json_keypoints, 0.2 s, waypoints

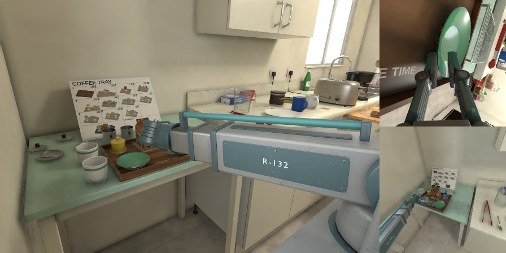R 672 6 36, 41 -72 -56, 28 -48 83, 14. Base. Camera 20 427 398, 77 -55 -33, -58 -82 1
{"arm": {"points": [621.9, 92.2, 102.9, 667.0, 14.2, 21.8, 676.4, -2.3, 50.0]}, "base": [0.0, 0.0, 0.000]}

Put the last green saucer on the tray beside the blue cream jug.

{"arm": {"points": [619.6, 96.1, 105.9, 664.7, 18.1, 24.8, 674.1, 1.6, 53.0]}, "base": [0.0, -0.1, 0.000]}
